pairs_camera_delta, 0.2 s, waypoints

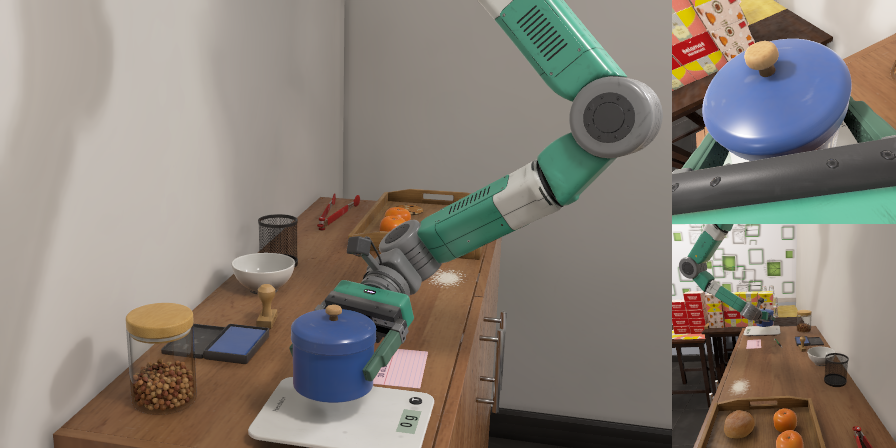R -3 176 1072, -51 60 -62, -83 -16 53, 105. Camera 558, 1 -96 -28

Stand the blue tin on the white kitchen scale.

position x=+0 y=+21 z=+1 rotation rx=+0.1 ry=-0.3 rz=-0.1 grip=-10
